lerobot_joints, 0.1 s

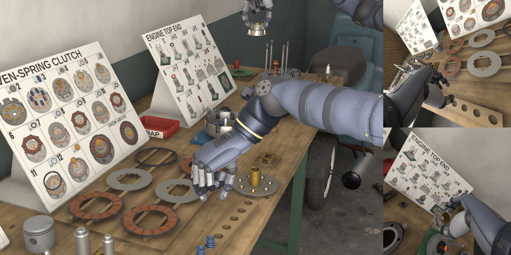R joints 86 57 -55 96 69 -91 32, 585 -331 264, 0 0 -100, 100 -1 0, 38, tips 14 19 124, 24 72 125, 6 73 125, -10 43 56, -22 42 51. L joints 112 88 -118 120 53 -70 72, 469 448 75, 0 0 -100, -85 -52 0, 11, tips 15 -28 125, 15 -65 125, 7 -44 74, -10 -41 67, -21 -38 59. Torso joints 636. Base. Camera 221 1205 532, 33 -87 -37, -93 -36 0
{"right_j1.pos": 86.5, "right_j2.pos": 57.3, "right_j3.pos": -55.2, "right_j4.pos": 96.0, "right_j5.pos": 69.4, "right_j6.pos": -91.5, "right_j7.pos": 32.2, "right_grip.pos": 40, "right_thumb_x.pos": 14.4, "right_thumb_y.pos": 19.2, "right_thumb_z.pos": 124.4, "right_index_x.pos": 23.8, "right_index_y.pos": 71.8, "right_index_z.pos": 125.4, "right_middle_x.pos": 5.7, "right_middle_y.pos": 73.3, "right_middle_z.pos": 125.3, "right_ring_x.pos": -10.3, "right_ring_y.pos": 42.9, "right_ring_z.pos": 55.9, "right_little_x.pos": -22.0, "right_little_y.pos": 42.0, "right_little_z.pos": 50.9, "left_j1.pos": 112.2, "left_j2.pos": 88.1, "left_j3.pos": -117.7, "left_j4.pos": 120.5, "left_j5.pos": 52.6, "left_j6.pos": -70.2, "left_j7.pos": 71.6, "left_grip.pos": 12, "left_thumb_x.pos": 15.4, "left_thumb_y.pos": -28.2, "left_thumb_z.pos": 124.6, "left_index_x.pos": 15.3, "left_index_y.pos": -64.9, "left_index_z.pos": 125.5, "left_middle_x.pos": 6.5, "left_middle_y.pos": -43.8, "left_middle_z.pos": 73.9, "left_ring_x.pos": -9.6, "left_ring_y.pos": -40.6, "left_ring_z.pos": 66.5, "left_little_x.pos": -21.5, "left_little_y.pos": -38.5, "left_little_z.pos": 59.0, "t1.pos": 635.8, "forward.pos": 0.0, "left.pos": 0.0, "turn_left.pos": 0.0}

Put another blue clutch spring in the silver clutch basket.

{"right_j1.pos": 86.6, "right_j2.pos": 57.2, "right_j3.pos": -55.2, "right_j4.pos": 96.0, "right_j5.pos": 69.3, "right_j6.pos": -91.6, "right_j7.pos": 32.2, "right_grip.pos": 25, "right_thumb_x.pos": 17.7, "right_thumb_y.pos": 48.0, "right_thumb_z.pos": 116.4, "right_index_x.pos": 22.0, "right_index_y.pos": 58.4, "right_index_z.pos": 122.0, "right_middle_x.pos": 5.7, "right_middle_y.pos": 60.5, "right_middle_z.pos": 121.2, "right_ring_x.pos": -10.6, "right_ring_y.pos": 42.4, "right_ring_z.pos": 55.6, "right_little_x.pos": -21.3, "right_little_y.pos": 41.2, "right_little_z.pos": 51.7, "left_j1.pos": 111.2, "left_j2.pos": 94.1, "left_j3.pos": -116.2, "left_j4.pos": 117.4, "left_j5.pos": 53.6, "left_j6.pos": -66.6, "left_j7.pos": 63.2, "left_grip.pos": 12, "left_thumb_x.pos": 15.5, "left_thumb_y.pos": -28.9, "left_thumb_z.pos": 124.6, "left_index_x.pos": 14.6, "left_index_y.pos": -63.8, "left_index_z.pos": 125.4, "left_middle_x.pos": 6.5, "left_middle_y.pos": -43.5, "left_middle_z.pos": 73.8, "left_ring_x.pos": -9.7, "left_ring_y.pos": -40.1, "left_ring_z.pos": 66.1, "left_little_x.pos": -21.3, "left_little_y.pos": -38.5, "left_little_z.pos": 59.0, "t1.pos": 635.9, "forward.pos": 0.0, "left.pos": 0.0, "turn_left.pos": 0.0}
